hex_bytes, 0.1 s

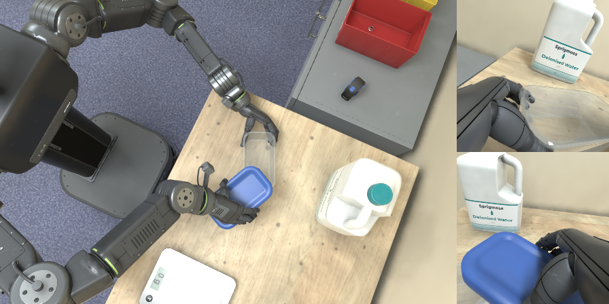R 36 920 71, 36 84 40, 73 1 -69, 81, tips 14 -14 101, 17 94 101, 3 92 103, -11 91 101, -25 91 84. L 94 1011 229, 2 50 -87, -100 0 -3, 73, tips 13 8 104, 17 -79 105, 4 -77 106, -10 -72 102, -22 -72 92. Camera 1042, 1 98 20, 100 -1 0

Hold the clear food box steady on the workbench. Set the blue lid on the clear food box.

8297E382B8A581872302A80080080080080080080080080080980C80480C80E7F583680D8607398028804697F38097FE7FE7EE7F6800800800800800800800800800
